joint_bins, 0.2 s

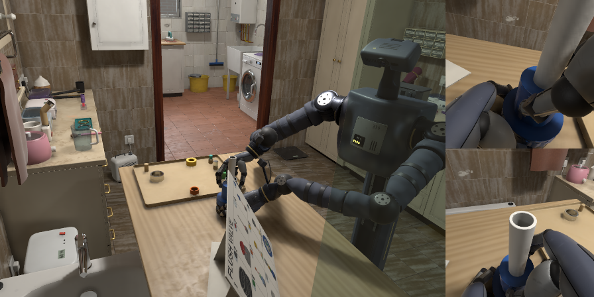R joints 42 40 -41 117 18 -94 104, 591 -209 106, 41 34 -85, 64 -77 0, 51, tips 12 14 124, 24 80 126, 6 81 126, -10 42 56, -22 42 51. L joints 63 4 -85 77 20 -46 114, 595 -197 21, 8 -71 -70, -99 -12 1, 70, tips 15 -7 124, 24 -92 126, 8 -93 125, -10 -43 56, -22 -42 50. Torso joints 672. Base. Camera 1275 635 727, -55 -73 -40, -81 59 4

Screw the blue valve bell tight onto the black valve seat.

128 127 128 129 126 126 130 145 128 124 128 128 131 128 128 131 128 128 128 128 128 128 128 128 128 128 128 128 128 128 146 128 128 128 128 128 128 128 128 128 128 128 128 128 128 128 128 128 128 128
